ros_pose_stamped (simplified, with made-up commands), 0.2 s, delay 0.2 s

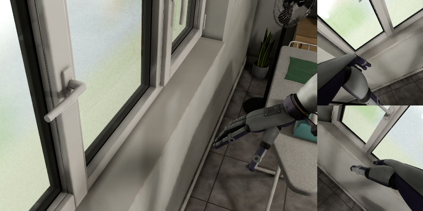R 395 -212 1186, 0 0 -100, 100 0 0, 73, tips 87 60 114, 32 149 117, 5 150 128, -20 138 125. L 395 212 1186, 0 0 -100, -100 0 0, 106, tips 17 12 136, 28 -115 137, 6 -116 138, -18 -116 134. Camera 510 476 1806, 16 -79 -60, -97 -23 4
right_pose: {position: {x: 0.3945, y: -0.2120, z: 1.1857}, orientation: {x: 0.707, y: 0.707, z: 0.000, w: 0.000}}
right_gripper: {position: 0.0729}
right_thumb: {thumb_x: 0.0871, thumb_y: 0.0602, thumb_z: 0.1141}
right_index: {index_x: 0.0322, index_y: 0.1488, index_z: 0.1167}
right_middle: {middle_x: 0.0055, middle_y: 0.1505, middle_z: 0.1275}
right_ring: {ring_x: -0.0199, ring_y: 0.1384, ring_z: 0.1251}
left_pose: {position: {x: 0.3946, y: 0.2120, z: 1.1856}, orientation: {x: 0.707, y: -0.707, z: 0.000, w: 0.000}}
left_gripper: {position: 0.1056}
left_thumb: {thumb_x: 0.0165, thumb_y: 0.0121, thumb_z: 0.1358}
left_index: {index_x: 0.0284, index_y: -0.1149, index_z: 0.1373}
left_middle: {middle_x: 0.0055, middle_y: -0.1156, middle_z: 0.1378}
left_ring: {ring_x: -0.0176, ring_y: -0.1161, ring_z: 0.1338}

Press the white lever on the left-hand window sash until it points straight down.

right_gripper: {position: 0.0342}
right_thumb: {thumb_x: 0.0613, thumb_y: 0.1140, thumb_z: 0.0819}
right_index: {index_x: 0.0331, index_y: 0.1582, index_z: 0.1058}
right_middle: {middle_x: 0.0055, middle_y: 0.1698, middle_z: 0.1109}
right_ring: {ring_x: -0.0223, ring_y: 0.1597, ring_z: 0.1071}
